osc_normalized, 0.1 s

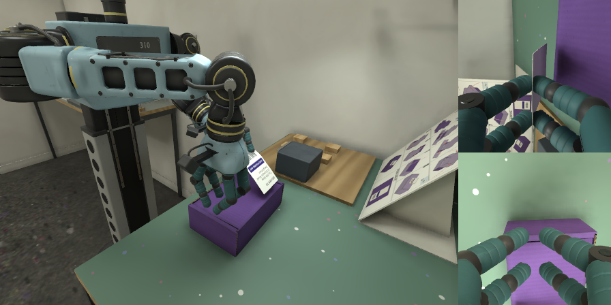R 579 -138 144, -8 -1 -100, -100 -4 8, 8, tips 19 -12 131, 19 12 131, -19 12 131, -19 -11 130. L 519 27 158, 88 4 -47, -47 -2 -88, 0, tips 18 4 130, 19 -8 130, -19 -8 130, -19 4 130. Base. Camera 804 -395 416, -55 70 -45, 78 63 3

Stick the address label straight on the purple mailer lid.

[0.000, -0.002, 0.000, 0.000, 0.000, 0.000, 0.85, 0.000, 0.000, 0.000, 0.000, 0.000, 0.000, 0.000, 0.000, 0.000, 0.000, 0.000, 0.000, 0.008, -0.093, -0.007, -0.002, 0.009, 0.001, 1.00, 0.000, 0.000, 0.000, 0.000, 0.000, 0.000, 0.000, 0.000, 0.000, 0.000, 0.000, 0.000, 0.000, 0.000, 0.000]
